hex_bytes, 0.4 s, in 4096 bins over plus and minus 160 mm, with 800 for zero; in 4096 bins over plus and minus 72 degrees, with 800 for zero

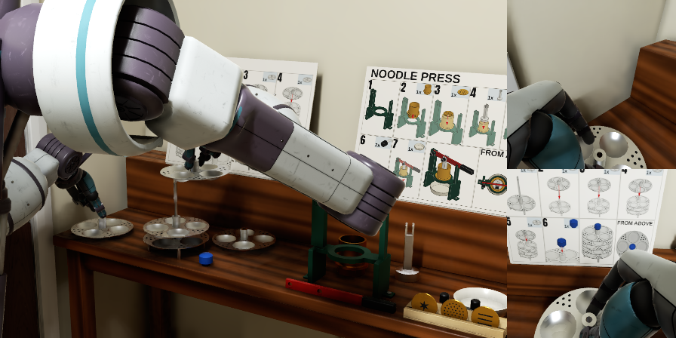R -130 392 1659, -36 87 33, 69 1 72, 5, tips 21 40 153, 24 76 155, 8 56 79. L -400 554 1807, 42 85 30, 58 0 -82, 18, tips 21 -31 153, 23 -85 155, 9 -54 93. Base. Camera 625, 0 24 97, 100 -1 0

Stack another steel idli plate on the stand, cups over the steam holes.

9F37B99A47E4806823FFF80C8017F9800800800800800800800800800800800800D7A800800800800800800800800800800800800
